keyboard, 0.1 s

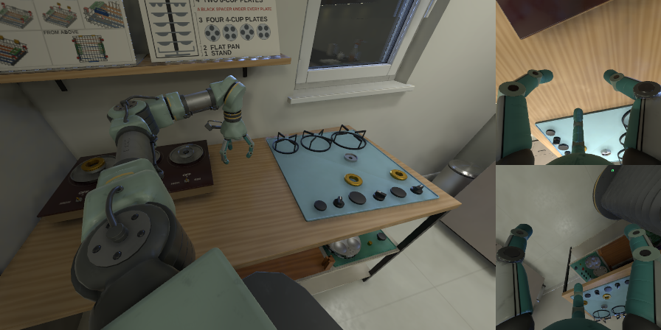R 446 257 -128, 0 100 0, -64 0 77, 142, tips 0 -82 147, 71 41 147, -71 41 147. L -53 424 570, -1 100 0, -43 -1 91, 87, tips 0 51 146, 44 -26 146, -44 -26 146. Base. Head 50 40. Camera 559, 0 64 76, 100 1 0

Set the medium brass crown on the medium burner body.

R> a3 r1 w1 L> a3 f1 w1 x1 B 11 -2 -1.1
